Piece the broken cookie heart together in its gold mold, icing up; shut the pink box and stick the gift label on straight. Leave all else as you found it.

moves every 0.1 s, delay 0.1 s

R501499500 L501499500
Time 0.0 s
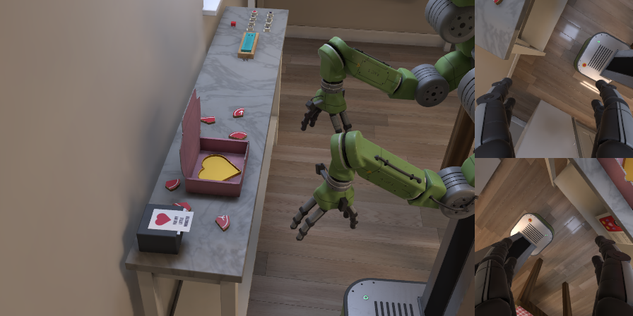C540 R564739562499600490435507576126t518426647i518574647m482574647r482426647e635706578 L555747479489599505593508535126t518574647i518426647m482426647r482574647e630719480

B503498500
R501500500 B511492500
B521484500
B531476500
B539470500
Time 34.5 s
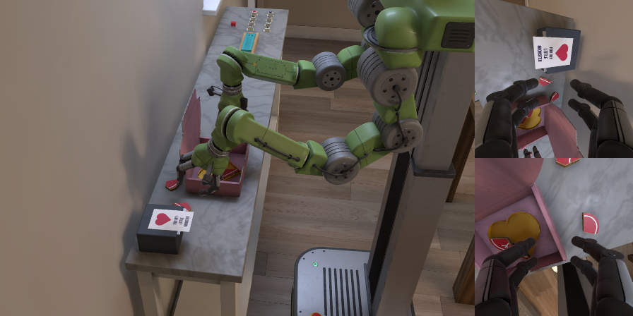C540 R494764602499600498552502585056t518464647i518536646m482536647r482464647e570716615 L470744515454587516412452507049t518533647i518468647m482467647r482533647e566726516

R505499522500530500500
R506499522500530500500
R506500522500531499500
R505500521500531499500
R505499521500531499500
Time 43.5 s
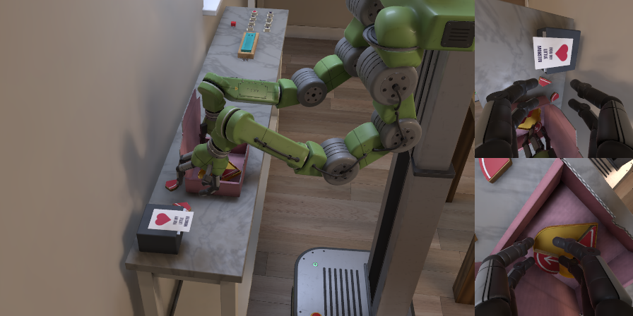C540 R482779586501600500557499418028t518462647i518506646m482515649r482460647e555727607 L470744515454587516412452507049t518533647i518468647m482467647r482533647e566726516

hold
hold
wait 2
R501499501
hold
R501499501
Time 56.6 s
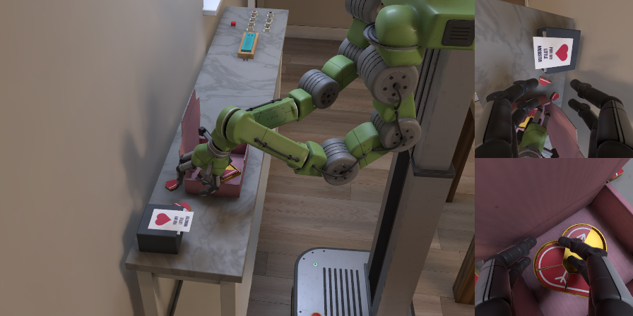C540 R473781572461586533564500577033t518466647i518515647m482530648r482450647e561720595 L470744515454587516412452507049t518533647i518468647m482467647r482533647e565726516

Rr500498500
Rr500506500
Rr500511501
Rr500511501
Rm500500499r500503500
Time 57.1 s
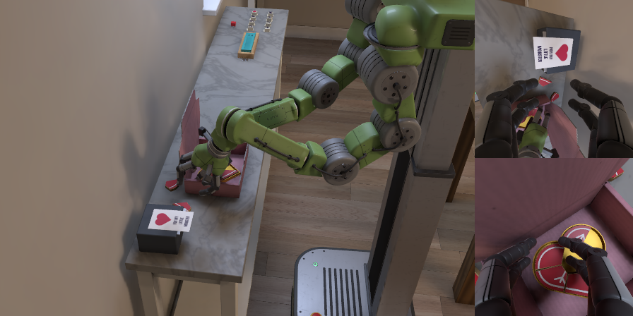C540 R473781571461586533564500577033t518466647i518515647m482528648r482453647e561720595 L470744515454587516412452507049t518533647i518468647m482467647r482533647e565726516

Rr500498499
R501497501t500501500i500517500m500506499r500511499 L501500502498501500500t500497500i500503500m500503500r500497500
R501485501i500518500 L499506508493510499500i500504499m500504499r500496499
R501471501 L498512514489520498500t500493499i500510498m500510498r500490498
R501460501499501500500t500501500 L497513515487525498500t500499500i500501500m500501500r500499500
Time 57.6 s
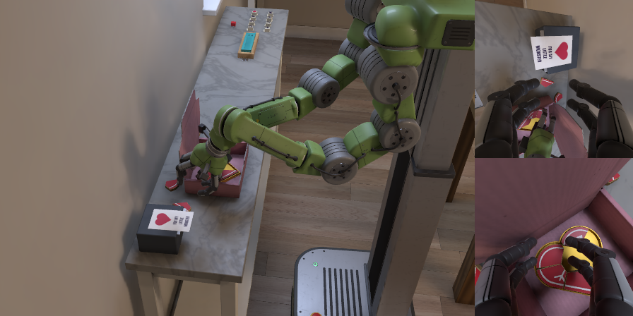C540 R473777571461586533564500577046t518466647i518529647m482532647r482465647e561719595 L469746517457589514413455520044t518531647i518470646m482470646r482530646e565726517

R501452502499502501500 L497511514486526497500i500498501
R504450506496505502500 L498510513486527497500
R507454512493508504500 L498509512488527497500
R512466526490512506500 L498509511489527497500
R518480539488514506500 L498508511489527496500
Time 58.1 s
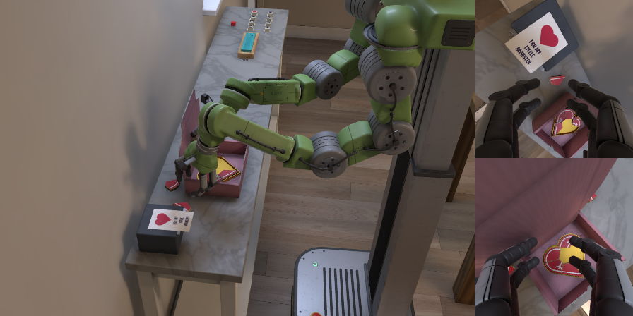C540 R475752575459587528570510570050t518467647i518533647m482533647r482467646e563713597 L467753523469595511434471570043t518530647i518470647m482471646r482530646e559722519

R521491546486515506500 L499508511490528496500
R522497549485517507500 L498508511491528496500
R523499549484518506500 L498509510491528496500
R522499548483519505500 L498510510492528496500
R519499549483519505500 L498510509493528495500
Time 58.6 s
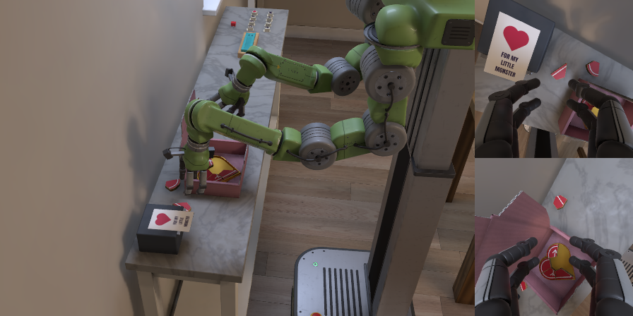C540 R485748600456588515585536540050t518467647i518533647m482533647r482467646e580720613 L466758529482598506479490597043t518530647i518470647m482471646r482530646e552718521

R515498550484518505500 L498511509494529494500
R509496550484517504500 L498512508495529495500
R502493550485515503500 L498514508495528495500
R498493548487513501500 L498518507496527494500
R496492545490511501500 L498523507497525495500
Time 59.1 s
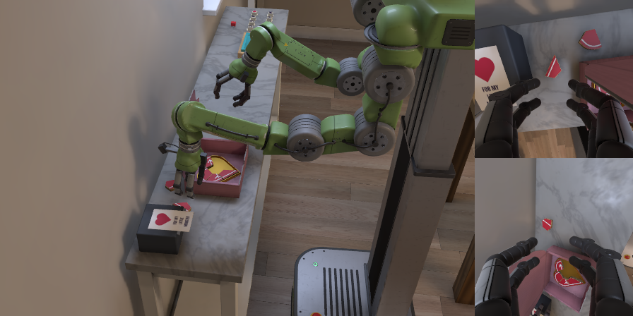C540 R489746627452588502588548498050t518467647i518533647m482533647r482467646e590724619 L465766533496600501533500595043t518530647i518470647m482471646r482530646e545713524

R496492537493509501500 L499525505499515497500
R497494527495506501500 L501523501
R500496513 L502513499
R502498503 L502504499500500501500
hold
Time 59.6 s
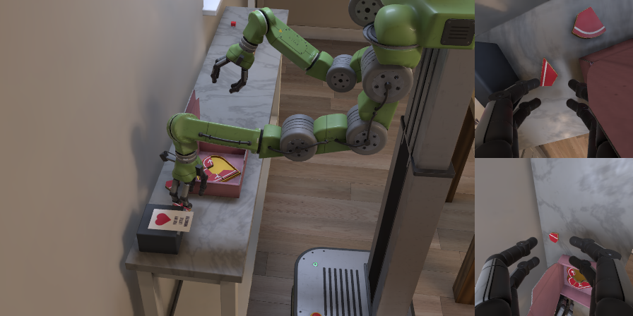C540 R487744642451587497586548483050t518467647i518533647m482533647r482467646e584723622 L464777535500600500550500587043t518530647i518470647m482471646r482530646e541714526

hold
hold
hold
Re502490500
R500500499
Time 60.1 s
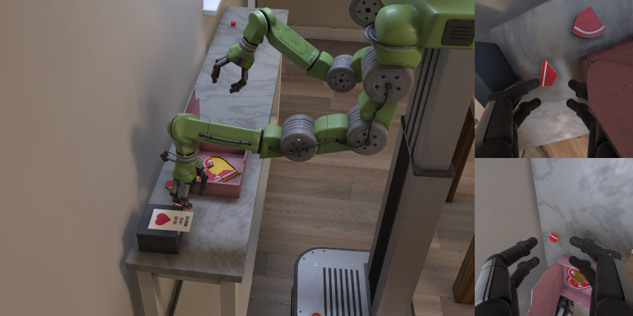C540 R487744642451587498586548484050t518467647i518533647m482533647r482467646e584723622 L464777535500600500550500587043t518530647i518470647m482471646r482530646e541714526

hold
R501499499
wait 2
Lt500495501i500495501m500494501r500497501
hold
Lt500494500i500495500
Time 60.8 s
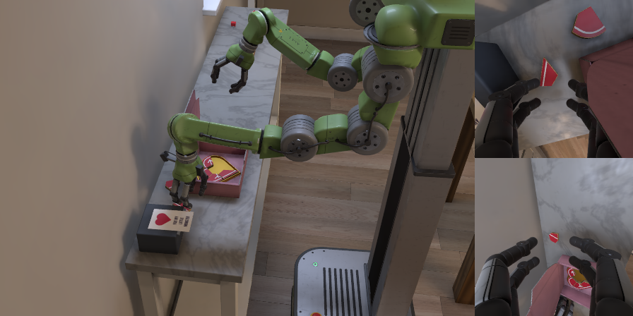C540 R487744641451587498586548484050t518467647i518533647m482533647r482467646e584722622 L464777535500600500550500587043t518529647i518469647m482469647r482530647e541714526

Lt500493499i500496500m500496500r500496500
Li500496499m500496499r500495499
Li500496500
Lt500499500i500496500m500496500r500496500
Li500496500m500497500r500496500
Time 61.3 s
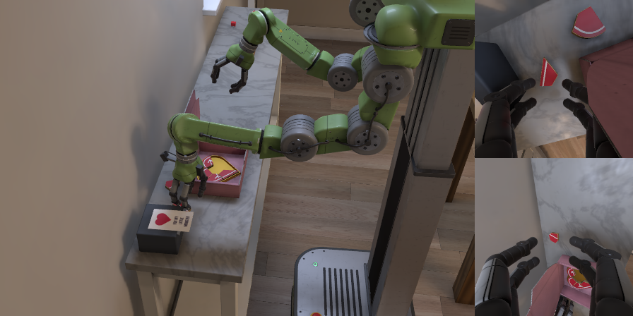C540 R487744641451587498586548484050t518467647i518533647m482533647r482467646e584722622 L464777535500600500550500587041t518520647i518463647m482462647r482524647e541714526

Lm500497500
Lm500496500
Lm500495500
hold
L501500499m500495499
L500507500
L500515500m500495499
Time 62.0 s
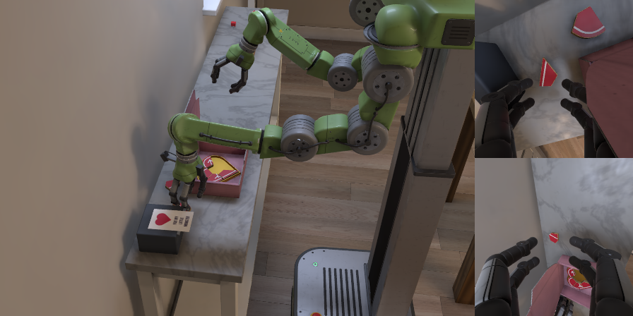C540 R487744641451587498586548483050t518467647i518533647m482533647r482467646e584722622 L464777535500600500550500587045t518519647i518459647m482459647r482520647e541714526

L501518499
L501516499m500498500
L501513499m500500501
L501511497m500502501
L501506497502500500500
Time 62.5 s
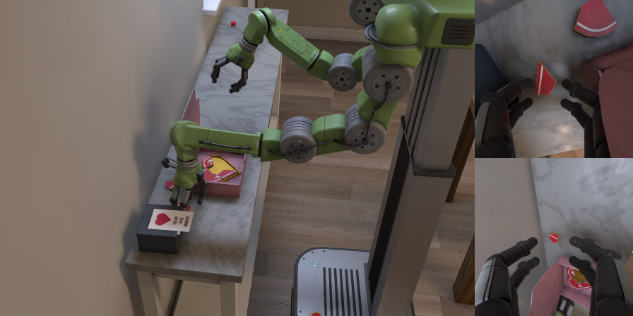C540 R487744642451587498586548483050t518467647i518533647m482533647r482467646e584722622 L464785536500600499550501587045t518519647i518459647m482457647r482520647e541717526

hold
hold
L501502498
L500502498501501500500m500501500
hold
L500502498t500501500
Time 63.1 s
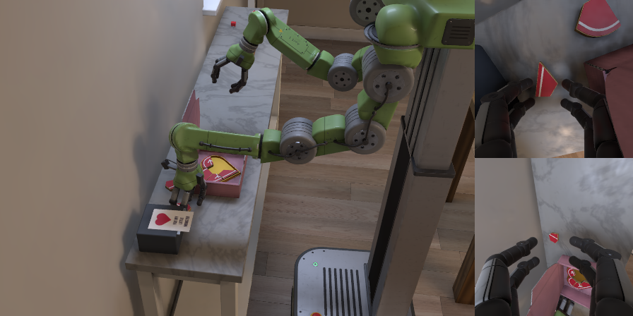C540 R487744641451587498586548483050t518467647i518533647m482533647r482467646e584722622 L464785536499600499551501586045t518519647i518459647m482460647r482520647e541717526

Lm500499500
hold
Lt500491500i500508500m500505499r500494500
Lt500493501i500509500m500508499
Li500509500m500510499r500494500
Lt500499501m500509499
Li500506499m500501500
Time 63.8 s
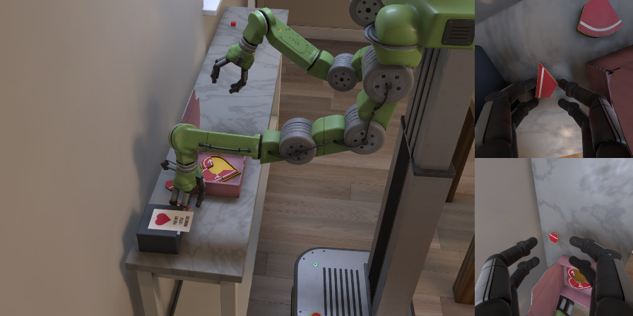C540 R487744641451587498586548484050t518467647i518533647m482533647r482467646e584722622 L463786535499600500551500586032t518514648i518466647m482469646r482514647e540717526

Li500508499m500496500
Li500509498m500494500
Li500510498
Lm500495501
Lm500492501
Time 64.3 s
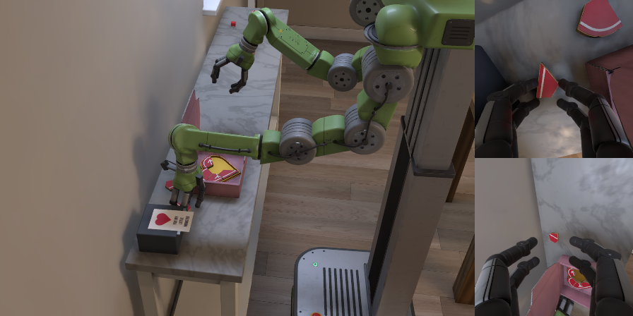C540 R487744641451587498586548484050t518467647i518533647m482533647r482467646e584722622 L463786535499600500551500586030t518514648i518468647m482468646r482513647e540717526

Lm500491501
Lm500491500
Lm500494499
L501499499
L501492499
L501482499
Re501495500 L501467499500497500500i500498500m500505499e499496500
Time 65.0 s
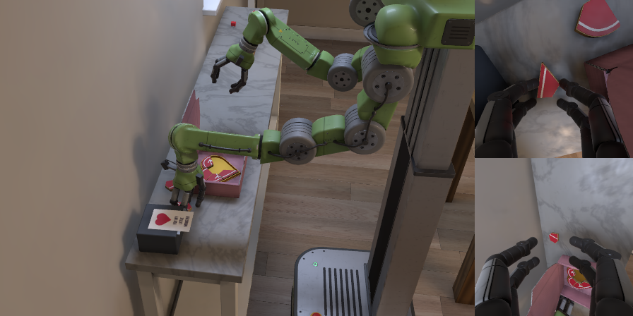C540 R487744641451587498586548483050t518467647i518533647m482533647r482467646e584722622 L464784536500600500551500586030t518516649i518470646m482462647r482513647e541716526

L504458500500492500500i500496501m500509499
L511461504500482500500i500496501m500506500
L518470508500473499500t500497500m500501501
L522480509500468499500t500497500i500502500m500498500
L524489509500467499500t500496500i500505499m500498500
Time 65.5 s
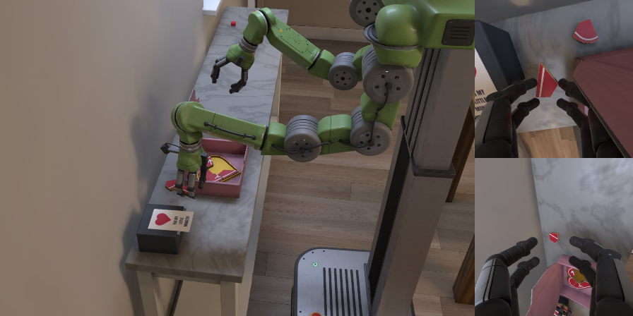C540 R487744641451587498586548484050t518467647i518533647m482533647r482467646e585720622 L468767537499600500527500596032t518514648i518466647m482468647r482513647e544715526

L523496509500468499500t500496500i500508498
L521498510500468499500t500495500i500509498
L519499512500468499500i500510498
L517500514500468499500i500510498
L513500517500468500500
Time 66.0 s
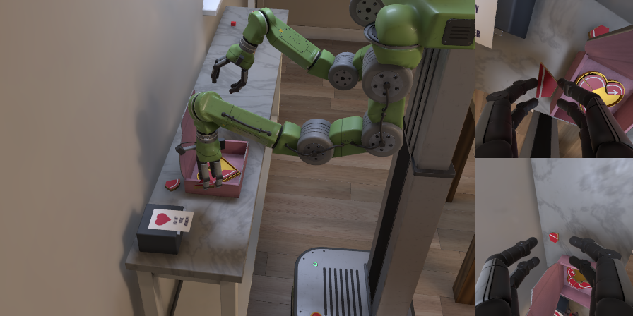C540 R487744641451587498586548484050t518467647i518533647m482533647r482467646e585720622 L479764543500600500467500594029t518513650i518467646m482466646r482513647e553719527

L510499518500468500500
L507499519500469499500
L504499520500469499500
L502500520500469500500
L502500520500468500500
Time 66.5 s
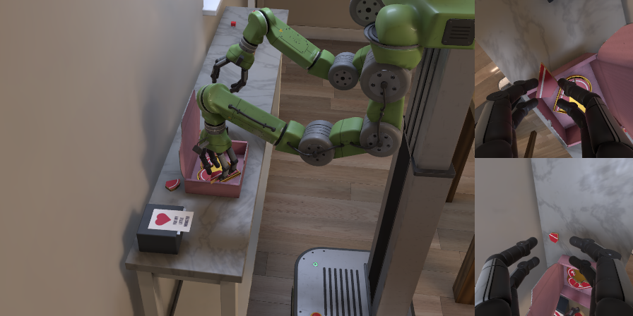C540 R487744641451587498586548484050t518467647i518533647m482533647r482467646e585720622 L484764553500600500419500558029t518513651i518468646m482466646r482513647e554722531

L501499520501468500500
L501499519501469500500
L502499518500469500500
L502499518500468500500
L502499519500468500500
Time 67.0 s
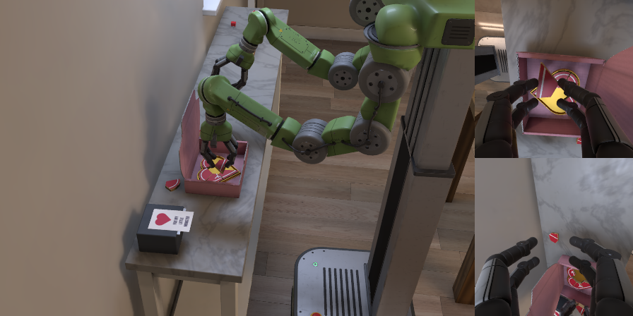C540 R487744641451587498586548484050t518467647i518533647m482533647r482467646e585720622 L484764564501600500400501501029t518513651i518468646m482466646r482513647e551724535

L503500520500468500500
L505502521500469501500
L506507522500469501500
L505518519501472500500
L504528515501476500500
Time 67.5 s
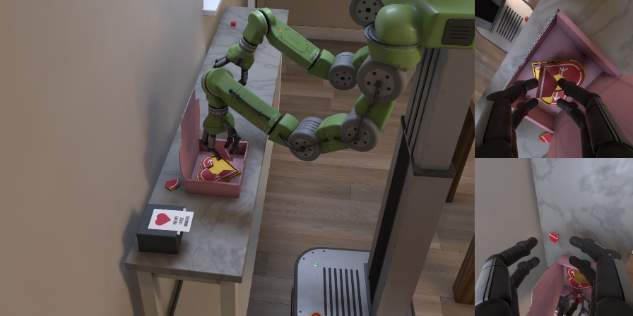C540 R487744641451587498586548484050t518467647i518533647m482533647r482467646e585720622 L485766576500600499417500444029t518513651i518468646m482466646r482513647e550727541

L503530508501486500500
L502526502
L501515499
L501505498
hold
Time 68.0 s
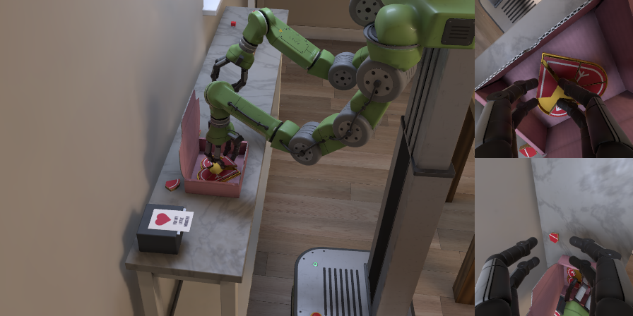C540 R487744641451587498586548483050t518467647i518533647m482533647r482467646e585720622 L486780581501600500432501427029t518513651i518468646m482466647r482513647e551732542

hold
L500501499498499498500
L500503499496499497500
L500503500497499498500
L501504500
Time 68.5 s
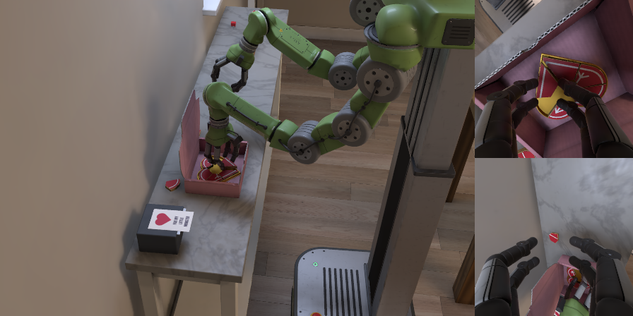C540 R487744641451587498586548483050t518467647i518533647m482533647r482467646e585720622 L486781580503600497433500426029t518513651i518468646m482466646r482513647e550731543

hold
Li500501501
Li500502501
Li500503501
L501502499t500508500i500495500
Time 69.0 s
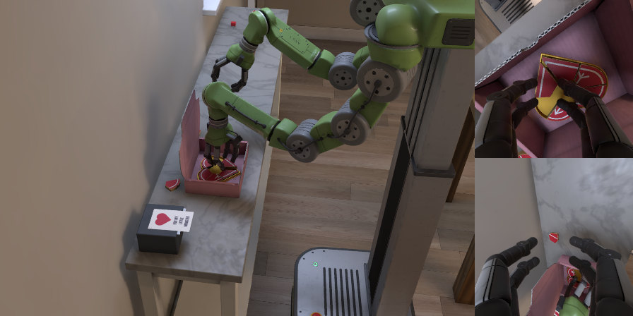C540 R487744641451587498586548484050t518467647i518533647m482533647r482467646e585720622 L486781580503600496433499426030t518512650i518466647m482466646r482513647e549730543

Lt500506498i500491500
Lt500506498
Lt500507498i500495499
Lt500511500i500500499
Lt500517503i500502500
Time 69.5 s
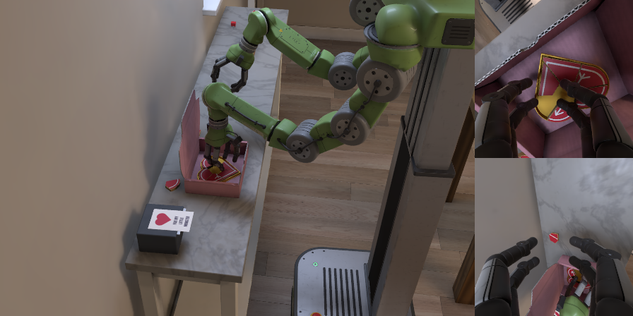C540 R487744641451587498586548483050t518467647i518533647m482533647r482467646e585720622 L486782580504600496433500426044t518517647i518457648m482466646r482513647e549730543

Li500502500
Lt499506503
Lt499498503
Lt499495502
Lt500492501
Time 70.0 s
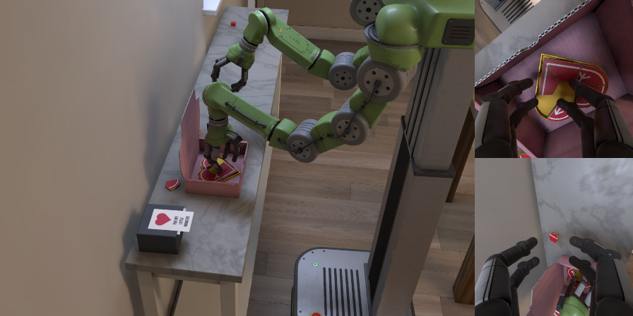C540 R487744641451587498586548483050t518467647i518533647m482533647r482467646e585720622 L486781580503600496433499426055t518531651i518459647m482466647r482513647e549730543

Lt500486498
Lt500483496
Lt501488496
L502500500t500503496i500518500m500513500r500508500
L502486499t500515497i500514500m500507500r500514500
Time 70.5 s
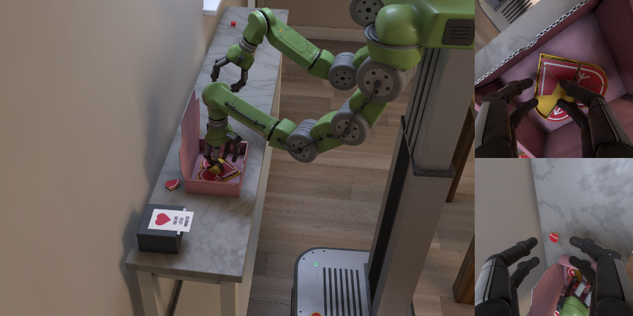C540 R487744641451587498586548484050t518467647i518533647m482533647r482467646e585720622 L485781580503600496433499426038t518514648i518459647m482466646r482513647e549730543

L501470499501502500500t500519498i500505499m500499500r500518500
L501467498501512500500t500513500i500497499r500514500
L502471497501523500500
L502478496502530500500
L502484494502532500500i500499500
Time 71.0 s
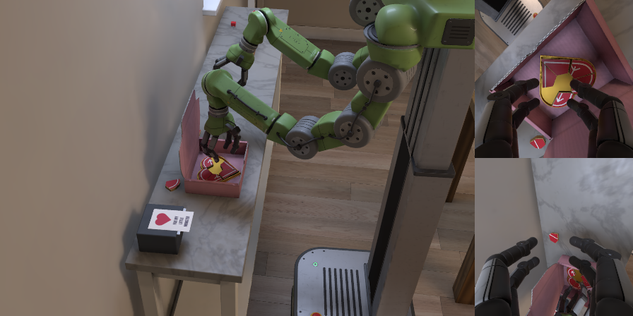C540 R487744641451587498586548483050t518467647i518533647m482533647r482467646e585720622 L486769580502600497421500439049t518533646i518468647m482468647r482532647e548727543

L503494492501533500500
L503503491501533500500
Re499501500 L503513492501531501500e508501493
L503521494501528501500
L502526497501518501500
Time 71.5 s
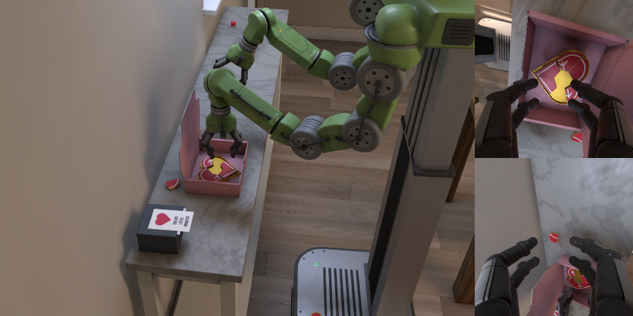C540 R487744641451587498586548483050t518467647i518533647m482533647r482467646e585721622 L487768576501600499400501497050t518533646i518467646m482467647r482533647e552725540

L501527499
L504518499
L509507498
L514502497
L516500497
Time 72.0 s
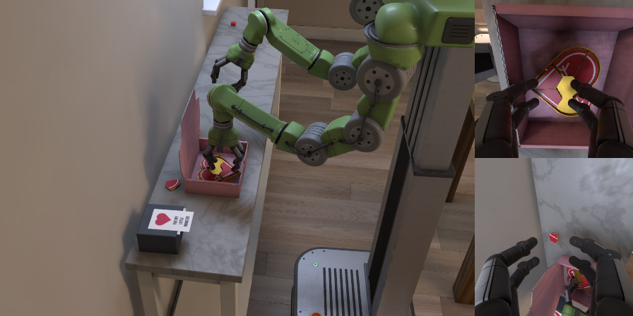C540 R487744641451587498586548483050t518467647i518533647m482533647r482467646e585721622 L489779575500600500401500513050t518533646i518467646m482467647r482533647e555730538

L517499497i500499500
L517499497
L517500497
L516500497
L511500498
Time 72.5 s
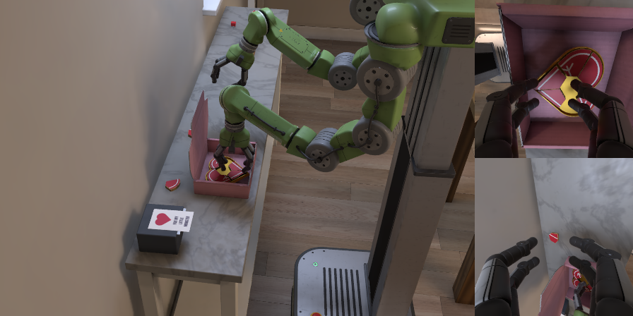C540 R487744641451587498586548483050t518467647i518533647m482533647r482467646e585721622 L498779574500600500401500512050t518533646i518468646m482468647r482533647e564733535

L505499499
L498496500i500499500
L492491501
L491479501
L494470500
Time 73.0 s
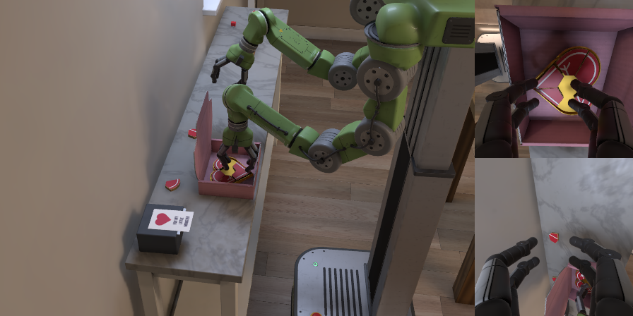C540 R487744641451587498586548484050t518467647i518533647m482533647r482467646e585721622 L498777574500600500401500512050t518533646i518467646m482467647r482533647e563732535

L498477500
L501491500
hold
hold
L500500499
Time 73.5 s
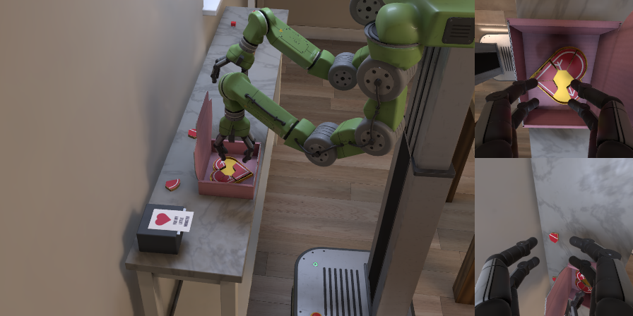C540 R487744641451587498586548484050t518467647i518533647m482533647r482467646e585721622 L497768574500600500401500512051t518533646i518467646m482467647r482533647e560728536

hold
hold
L500500498
hold
hold
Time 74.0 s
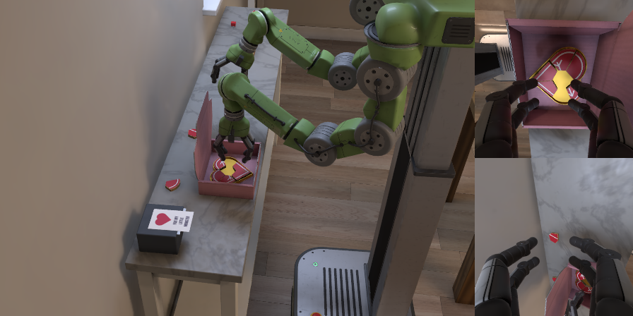C540 R487744641451587498586548483050t518467647i518533647m482533647r482467646e585721622 L496769574500600500401500512051t518533646i518467646m482467647r482533647e560728536

hold
R503485496 L501486495
R506472490500500499500 L502472487500500502500
R514475476501499497500 L502471472501499506500
R522485462502499496500e510496493 L503477458501499509500
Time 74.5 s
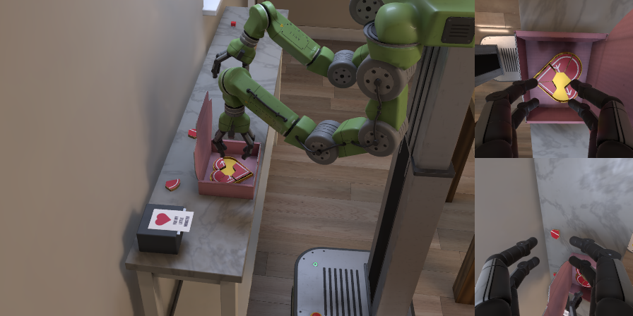C540 R489737638452588498587547484050t518467647i518533647m482533647r482467646e584719622 L496761570497600500401497512051t518533646i518467646m482467647r482533647e561725535

R525491454502499495500e513499492 L503481450501499511500
R525497453502498493500e510499494 L503484448501498511500
R525500453502497492500e508499496 L502485450501498511500
R523500459502498493500 L501487454501499510500
R516501484502498493500 L501489462500499507500
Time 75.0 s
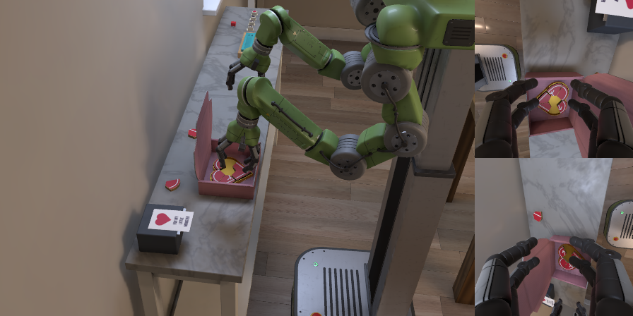C540 R503734614462592501592538489050t518467647i518533647m482533647r482467646e591718618 L498751544476597503403476509051t518533646i518467646m482467647r482533647e575729524

R509505510501498493500 L502492471499499505500
R502518523501498495500 L502496484
R497530523501499496500 L501498496
R497532514 L500499500
R499527505500500500500
